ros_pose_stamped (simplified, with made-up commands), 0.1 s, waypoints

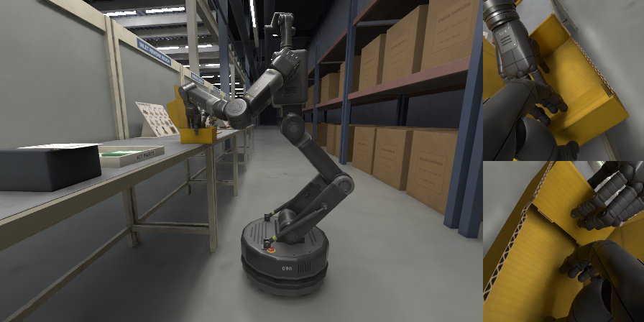R 511 -8 838, 21 0 -98, 6 100 2, 60, tips 14 9 124, 21 82 125, 4 86 125, -13 87 122, -28 89 109. L 469 134 879, 1 2 -100, -13 99 2, 47, tips 15 -26 124, 21 -85 126, 4 -92 125, -12 -79 122, -28 -65 110. Base. Camera 102 1261 938, 12 -98 -18, -99 -12 -2
right_pose: {position: {x: 0.5113, y: -0.0077, z: 0.8379}, orientation: {x: 0.029, y: 0.994, z: 0.005, w: 0.107}}
right_gripper: {position: 0.0596}
right_thumb: {thumb_x: 0.0143, thumb_y: 0.0094, thumb_z: 0.1240}
right_index: {index_x: 0.0206, index_y: 0.0825, index_z: 0.1249}
right_middle: {middle_x: 0.0042, middle_y: 0.0857, middle_z: 0.1254}
right_ring: {ring_x: -0.0128, ring_y: 0.0872, ring_z: 0.1218}
right_little: {little_x: -0.0275, little_y: 0.0888, little_z: 0.1091}
left_pose: {position: {x: 0.4689, y: 0.1336, z: 0.8786}, orientation: {x: -0.063, y: 0.998, z: 0.010, w: 0.007}}
left_gripper: {position: 0.0471}
left_thumb: {thumb_x: 0.0148, thumb_y: -0.0265, thumb_z: 0.1242}
left_index: {index_x: 0.0210, index_y: -0.0849, index_z: 0.1256}
left_middle: {middle_x: 0.0044, middle_y: -0.0922, middle_z: 0.1253}
left_ring: {ring_x: -0.0123, ring_y: -0.0793, ring_z: 0.1218}
left_little: {little_x: -0.0277, little_y: -0.0650, little_z: 0.1098}
base: {forward: 0.0000, left: 0.0000, turn_left: 0.000}

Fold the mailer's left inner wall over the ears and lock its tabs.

right_pose: {position: {x: 0.5107, y: -0.0092, z: 0.8271}, orientation: {x: 0.027, y: 0.994, z: -0.006, w: 0.103}}
right_gripper: {position: 0.0611}
right_thumb: {thumb_x: 0.0146, thumb_y: 0.0088, thumb_z: 0.1243}
right_index: {index_x: 0.0206, index_y: 0.0848, index_z: 0.1250}
right_middle: {middle_x: 0.0042, middle_y: 0.0853, middle_z: 0.1254}
right_ring: {ring_x: -0.0127, ring_y: 0.0870, ring_z: 0.1221}
right_little: {little_x: -0.0276, little_y: 0.0886, little_z: 0.1087}
left_pose: {position: {x: 0.4685, y: 0.1379, z: 0.8723}, orientation: {x: -0.067, y: 0.998, z: -0.010, w: 0.004}}
left_gripper: {position: 0.0438}
left_thumb: {thumb_x: 0.0149, thumb_y: -0.0292, thumb_z: 0.1242}
left_index: {index_x: 0.0210, index_y: -0.0848, index_z: 0.1256}
left_middle: {middle_x: 0.0039, middle_y: -0.0912, middle_z: 0.1257}
left_ring: {ring_x: -0.0120, ring_y: -0.0775, ring_z: 0.1216}
left_little: {little_x: -0.0273, little_y: -0.0628, little_z: 0.1092}
base: {forward: -0.0003, left: -0.0002, turn_left: 0.000}
